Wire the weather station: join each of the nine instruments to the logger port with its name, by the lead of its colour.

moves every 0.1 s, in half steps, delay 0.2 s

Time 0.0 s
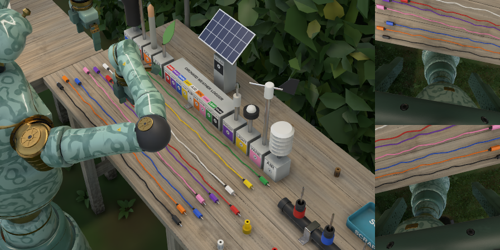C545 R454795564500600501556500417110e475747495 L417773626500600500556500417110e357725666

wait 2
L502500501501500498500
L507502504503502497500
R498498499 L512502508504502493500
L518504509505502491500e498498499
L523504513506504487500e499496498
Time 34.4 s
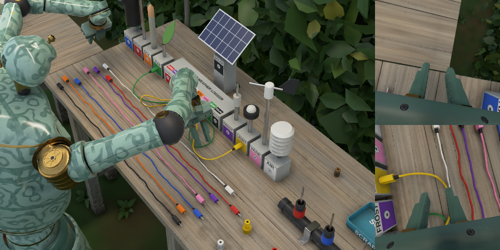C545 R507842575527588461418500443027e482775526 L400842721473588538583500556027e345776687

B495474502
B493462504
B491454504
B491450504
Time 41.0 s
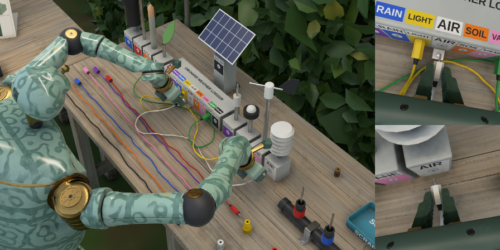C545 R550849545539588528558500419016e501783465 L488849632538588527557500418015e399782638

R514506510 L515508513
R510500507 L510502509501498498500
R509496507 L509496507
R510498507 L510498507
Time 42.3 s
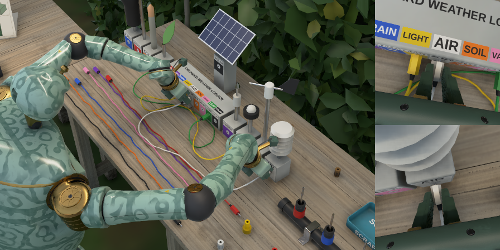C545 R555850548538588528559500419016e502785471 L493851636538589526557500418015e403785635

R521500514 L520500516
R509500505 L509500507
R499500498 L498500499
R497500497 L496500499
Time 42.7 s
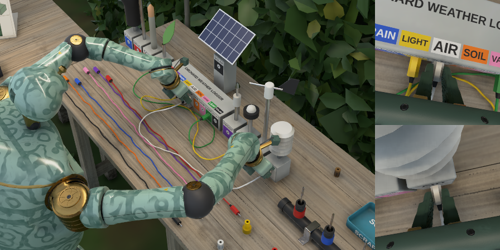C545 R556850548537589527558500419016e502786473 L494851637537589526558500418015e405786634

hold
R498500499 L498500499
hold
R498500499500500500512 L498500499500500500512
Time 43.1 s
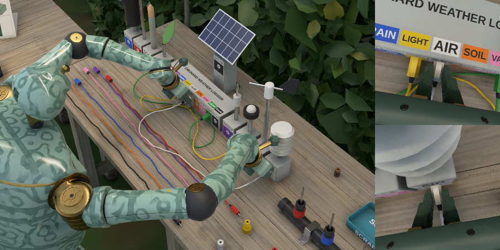C545 R556850548539588528559500419016e502785470 L493851637538588527557500418015e403785636

hold
hold
hold
R499496498 L498496499
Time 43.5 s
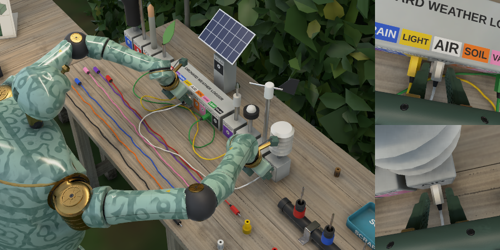C545 R556851548539588528559500419028e502785470 L493851637538588527557500418027e403785636

R495486495 L495486496
R488476492 L487476494
R478466488500506500500 L472466496500494500500
R471462486500512500500 L458462503500488500500
R464470486500522500500 L444472516500480500500
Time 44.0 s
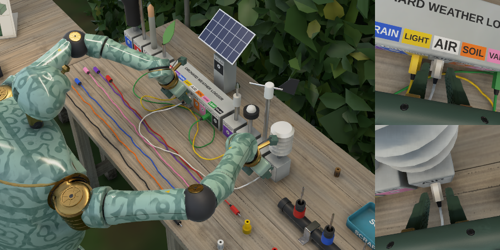C545 R555848547539588528559500419028e501784469 L492848636538588527557500418027e402783636

R462484487500530500500 L434484529500472500500
R459492491500534500500 L429492538500466500500
R459494491500536500500 L426496542499464502500
R459496491500536500500 L424496541499464502500
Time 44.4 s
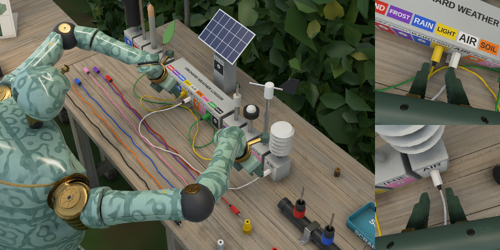C545 R547842544543588522545500411028e500779466 L481843639535588532569500427027e394777641

R459496491499536502500 L424496541499464502500
R458496493499536502500 L424498541500464500500
R457498490500536500500 L424498541500464500500
R457498490500536500500 L425498539499466502500
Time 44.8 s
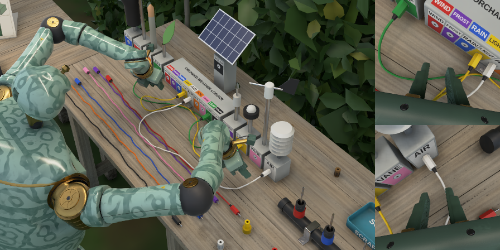C545 R539841543547588510520500402028e500776468 L465842649525588540586500448027e383774645

R457496490500538500500 L425498539499466502500
R457498490500536500500 L425498539500464500500
R457498490499536502500 L425500539500464500500
R457498490499536502500 L425500537499466502500
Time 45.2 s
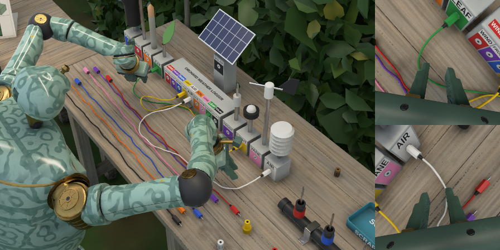C545 R529841541548588497492501400028e499773473 L448842658513588545596499472027e373773648

R457500492500536500500 L425498539501464502500
R457500492500536500500 L425500539501464502500
R457500492499536502500 L425500537500466500500
R455500490499536502500 L423500537500466500500
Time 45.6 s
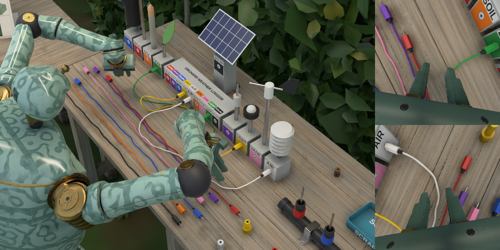C545 R520841539545588484465501406028e499771478 L432842667501588547600499499027e362774650

R455500492498536499500 L423500537499464502500
R455500492498536499500 L425502537499464502500
R455502492499536502500 L427500538500464500500
R457502492499534502500 L428502534502466501500
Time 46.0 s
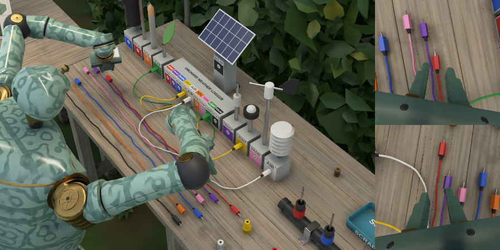C545 R510841537539588472441500419028e498770484 L415842675488589545597500525027e352775651

R460500493500532500500 L433500531501470502500
R471500494500524500500 L450500523499478502500e473520501
R481502495500516500500 L469500516500484500500e481520501
R490500497 L483500508
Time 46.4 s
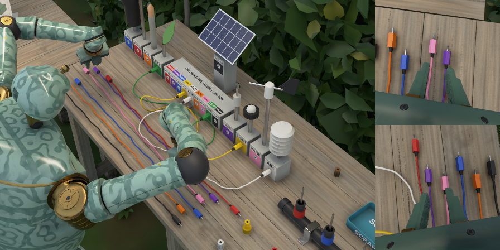C545 R501841536530588463422500437028e498771488 L400842683477588541587500549027e343778651

hold
hold
hold
R504514495502502501500 L499512504
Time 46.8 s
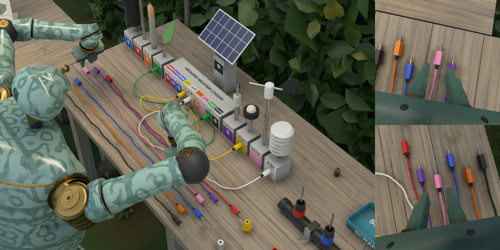C545 R499842535527588461418500443028e498772489 L396843685475589539584500555027e340780651

R508532488 L495528509499498502500
R511546482 L494542515501498502500
R514552479 L493548519
R512548478 L488546520
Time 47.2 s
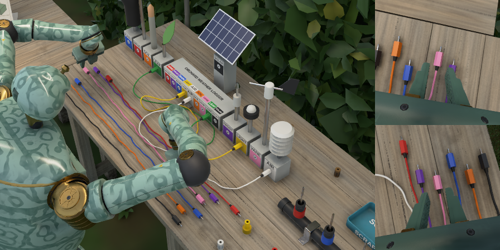C545 R499845534526588461417500444028e499774488 L396846686474588539583500556027e340781651

R509538482 L487536515
R506526487 L491524510
R504514493 L495514505
hold
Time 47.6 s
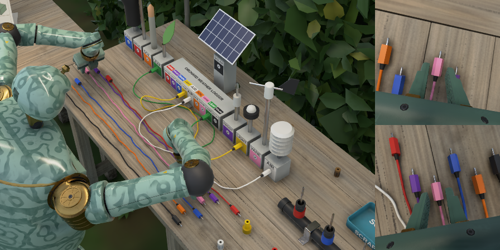C545 R502855530526588461417500444028e501780485 L394855690473588539583501556027e341785652

hold
R500500500500500500473 L500500500500498500473
hold
L500498500500500500500
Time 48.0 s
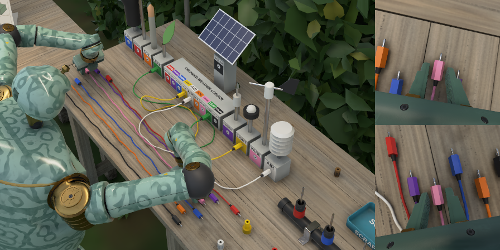C545 R503857529526588461417500444028e501781484 L393857691473588539583500556027e341786652

hold
hold
hold
R498490499 L501490498
R500478500500498500500 L504478493500504500500
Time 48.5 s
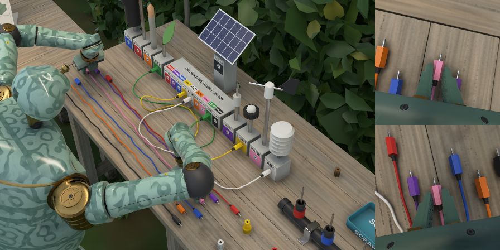C545 R503857529526588461417500444016e501781485 L393857691473588539583500556015e341786652

R501466498500490500500 L514466479500510500500
R501460498500482500500 L525460461500516500500
R502460501500474500500 L541460443500526500500
R505464504500466500500 L555466430500534500500
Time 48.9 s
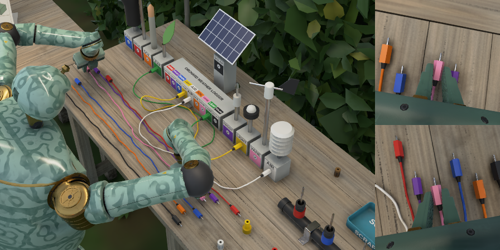C545 R503852529528588463420500440016e500778483 L395852688475588541586500552015e341784652

R509470507500464500500 L563472424500536500500
R512474510500462500500 L566474425498536499500
R515478513500462500500 L572478427498536499500
R517482513500462500500 L576482430498538499500
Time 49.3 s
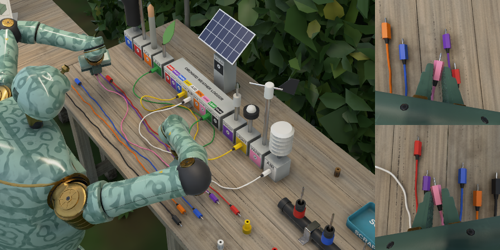C545 R504845530537588471438500422016e499772480 L407845673486588546596500529015e344780652

R520486516500462500500e500496479 L577486432498538499500
R522488517502462501500e500502477 L579488433498536499500
R524490519502462501500e499500481 L583492434500536500500
R525490522500462500500e501504482 L584492436501538498500
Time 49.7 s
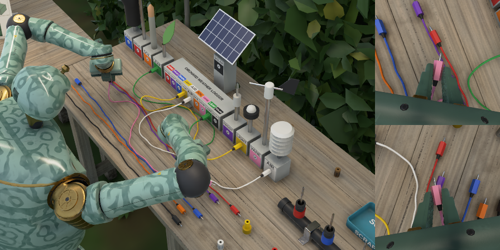C545 R509841534543588483463500407016e498769476 L424842658499588547600501501015e355776651

R528492525500462500500e500502485 L586494439499538498500
R530496525500462500500e502508486 L587498439498536499500
R532498527501462498500e502508484 L591500442500536500500
R534502528502462499500 L593500443501538498500
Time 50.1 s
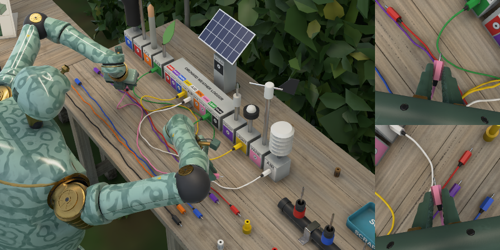C545 R515840539546589496492500400016e498770472 L442840644512588546596501474015e370773649

R536504529502464501500 L595504443499538498500
R537506531500464500500 L598506446499538498500
R540508534500462500500 L599510451501536498500
R544512537502462501500 L600512453501536498500
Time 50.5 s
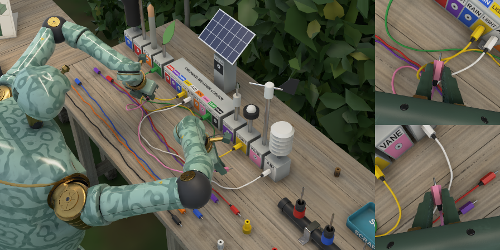C545 R523841545546588509520500402016e499772470 L463841631524588540585501448015e387774644

R546516538502464501500 L602514456501536498500
R546518538501466498500 L600518461499534498500
R542522535501472498500 L588522475499526498500
R537524531502480499500 L570524486501520498500
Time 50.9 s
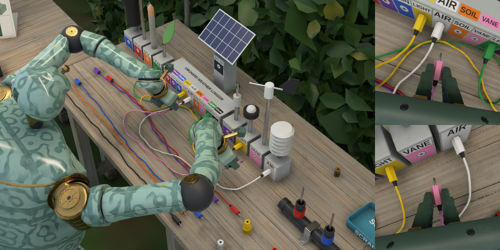C545 R533844553541589522546500411016e500777471 L485844620533588533568501427015e402778635

R525522522502488501500 L547520496501512498500
R513516512 L524516504501506498500
R505506505 L507508506
L501500504
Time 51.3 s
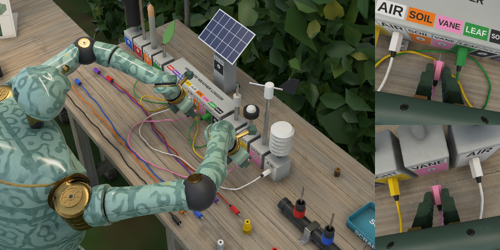C545 R540849559538588528558501418016e501782475 L498849617538589527558500419015e411784628

hold
hold
R503502503499498498500 L503502505
R510506509 L507504510501498498500
R512504510 L510502509
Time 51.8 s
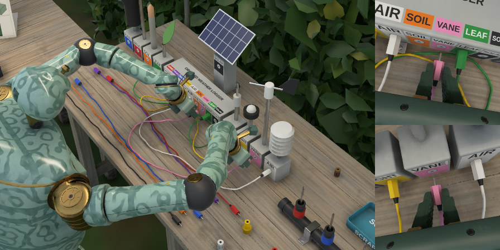C545 R540849559538588528558501418016e502782476 L499850617538588527558500418015e412786628

R510500509 L510500507
R509498507 L510498507
R509498507 L510498509
hold
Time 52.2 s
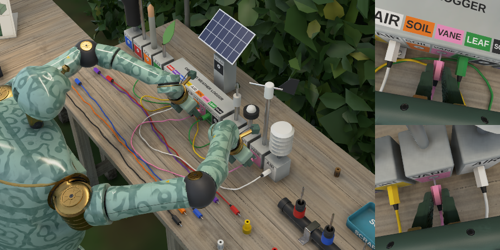C545 R543850561539588528558500419016e502783479 L501851619538588528558500419015e413787627

R503500503 L505500505
R503500503
hold
hold
hold
